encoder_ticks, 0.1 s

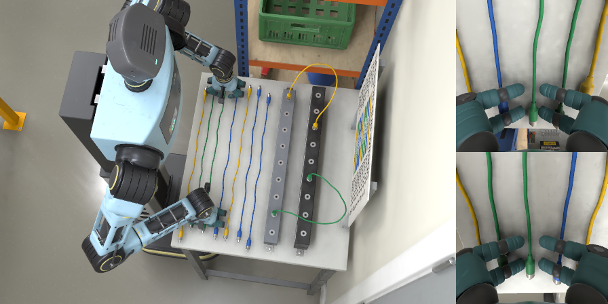R joints -30 34 -30 121 10 -78 41, 194 -189 -8, 0 0 -100, 100 -1 0, 17, tips 19 -17 108, 19 17 108, -19 17 108, -19 -17 108. L joints -43 24 -6 121 14 -75 18, 193 266 -8, 0 0 -100, -100 0 0, 18, tips 19 17 108, 19 -17 108, -19 -17 108, -19 17 108. Torso joints 882. Base. Camera 406 -585 1849, -9 32 -94, 99 14 -4
1704,2429,1707,3420,2158,1166,2518,17,19,-17,108,19,17,108,-19,17,108,-19,-17,108,1560,2326,1979,3427,2202,1196,2253,18,19,17,108,19,-17,108,-19,-17,108,-19,17,108,882,0,0,2048

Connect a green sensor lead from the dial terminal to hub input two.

1707,2426,1705,3412,2155,1169,2518,10,19,-14,109,19,13,109,-19,13,109,-19,-14,109,1562,2324,1977,3420,2200,1200,2254,11,19,14,109,19,-14,109,-19,-14,109,-19,13,109,881,0,0,2048
